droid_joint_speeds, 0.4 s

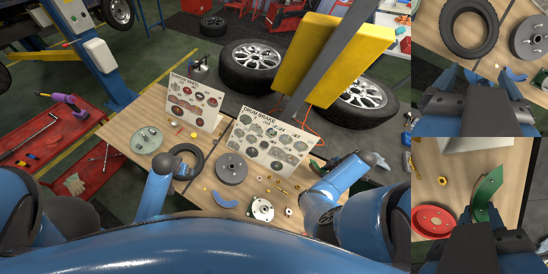R joints 56 26 71 4 -95 -119, 383 -630 107, 7 2 -100, 90 -44 5, 38. L joints -20 -17 142 0 -109 9, 334 123 220, 25 -9 -96, -19 -98 5, 94. Torso joints 840. Base. Camera 100 2 892, 53 2 -85, 3 -100 0

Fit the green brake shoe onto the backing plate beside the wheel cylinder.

[0.24, -0.20, 0.71, 0.31, -0.45, -0.52, 1.00, 0.01, 0.00, 0.00, 0.01, 0.00, -0.01, 0.00, 0.000, 0.000, 0.000, 0.000]
